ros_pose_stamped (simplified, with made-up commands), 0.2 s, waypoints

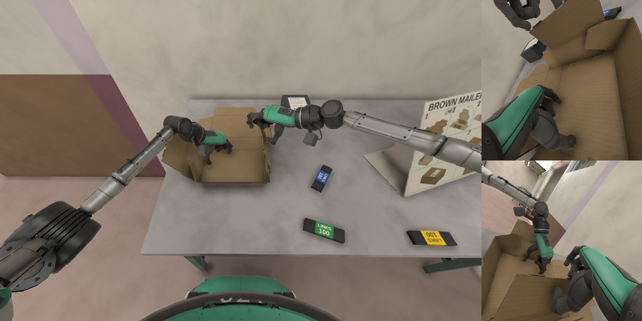R 549 -56 919, 17 44 -88, 42 78 46, 31, tips 16 15 108, 15 79 109, 6 43 74, -10 40 66, -21 39 59. L 556 82 796, 1 1 -100, -58 82 0, 48, tips 15 -4 124, 15 -89 124, 6 -44 74, -10 -40 66, -21 -39 60. Base. Head 0 46. Camera 119 1 1319, 63 0 -78, 0 -100 0
right_pose: {position: {x: 0.5491, y: -0.0555, z: 0.9188}, orientation: {x: 0.231, y: 0.943, z: 0.239, w: 0.030}}
right_gripper: {position: 0.0314}
right_thumb: {thumb_x: 0.0160, thumb_y: 0.0148, thumb_z: 0.1083}
right_index: {index_x: 0.0155, index_y: 0.0791, index_z: 0.1095}
right_middle: {middle_x: 0.0060, middle_y: 0.0434, middle_z: 0.0742}
right_ring: {ring_x: -0.0095, ring_y: 0.0402, ring_z: 0.0660}
right_little: {little_x: -0.0211, little_y: 0.0385, little_z: 0.0591}
left_pose: {position: {x: 0.5562, y: 0.0819, z: 0.7959}, orientation: {x: -0.303, y: 0.953, z: 0.002, w: 0.003}}
left_gripper: {position: 0.0477}
left_thumb: {thumb_x: 0.0151, thumb_y: -0.0038, thumb_z: 0.1237}
left_index: {index_x: 0.0149, index_y: -0.0893, index_z: 0.1240}
left_middle: {middle_x: 0.0059, middle_y: -0.0435, middle_z: 0.0742}
left_ring: {ring_x: -0.0097, ring_y: -0.0398, ring_z: 0.0660}
left_little: {little_x: -0.0213, little_y: -0.0389, little_z: 0.0598}
base: {forward: 0.0000, left: 0.0000, turn_left: 0.000}
head: {pan: 0.000, tilt: 0.800}

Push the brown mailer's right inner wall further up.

right_pose: {position: {x: 0.5511, y: -0.1046, z: 0.9184}, orientation: {x: 0.231, y: 0.943, z: 0.240, w: 0.028}}
right_gripper: {position: 0.0323}
right_thumb: {thumb_x: 0.0153, thumb_y: 0.0140, thumb_z: 0.1083}
right_index: {index_x: 0.0149, index_y: 0.0798, index_z: 0.1095}
right_middle: {middle_x: 0.0060, middle_y: 0.0436, middle_z: 0.0748}
right_ring: {ring_x: -0.0096, ring_y: 0.0402, ring_z: 0.0661}
right_little: {little_x: -0.0211, little_y: 0.0391, little_z: 0.0585}
left_pose: {position: {x: 0.5553, y: 0.0838, z: 0.7866}, orientation: {x: -0.302, y: 0.953, z: -0.001, w: 0.002}}
left_gripper: {position: 0.0452}
left_thumb: {thumb_x: 0.0131, thumb_y: -0.0059, thumb_z: 0.1244}
left_index: {index_x: 0.0148, index_y: -0.0904, index_z: 0.1243}
left_ring: {ring_x: -0.0098, ring_y: -0.0400, ring_z: 0.0655}
left_little: {little_x: -0.0209, little_y: -0.0391, little_z: 0.0597}
base: {forward: 0.0000, left: -0.0001, turn_left: 0.000}
